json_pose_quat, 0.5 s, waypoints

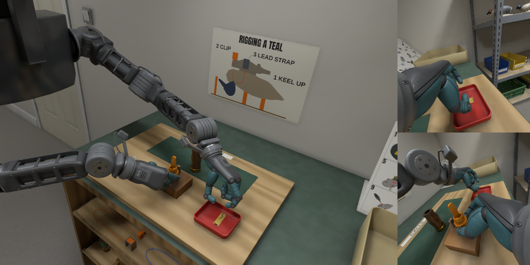R 637 91 70, -1 81 -58, 100 1 0, 14, tips 16 27 124, 15 67 125, 6 45 62, -10 43 56. L 829 71 77, 23 -43 -87, -97 -3 -24, 17, tips 17 -24 106, 17 -70 108, 7 -43 74, -10 -40 66. Camera 1061 -398 614, -48 71 -51, 80 60 7
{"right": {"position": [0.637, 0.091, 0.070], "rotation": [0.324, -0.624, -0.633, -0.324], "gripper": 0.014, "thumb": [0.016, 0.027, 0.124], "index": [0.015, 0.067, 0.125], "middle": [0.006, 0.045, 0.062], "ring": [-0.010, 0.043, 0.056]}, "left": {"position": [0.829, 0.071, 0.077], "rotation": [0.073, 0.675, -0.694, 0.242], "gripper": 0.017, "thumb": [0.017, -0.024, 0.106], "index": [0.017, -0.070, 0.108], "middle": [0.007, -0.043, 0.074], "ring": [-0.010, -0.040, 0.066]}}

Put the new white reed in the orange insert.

{"right": {"position": [0.636, 0.090, 0.063], "rotation": [0.325, -0.628, -0.632, -0.318], "gripper": 0.000, "thumb": [0.016, 0.061, 0.110], "index": [0.020, 0.037, 0.113]}, "left": {"position": [0.806, 0.069, 0.124], "rotation": [0.036, 0.702, -0.704, 0.104], "gripper": 0.018, "thumb": [0.017, -0.024, 0.107], "middle": [0.007, -0.044, 0.073]}}
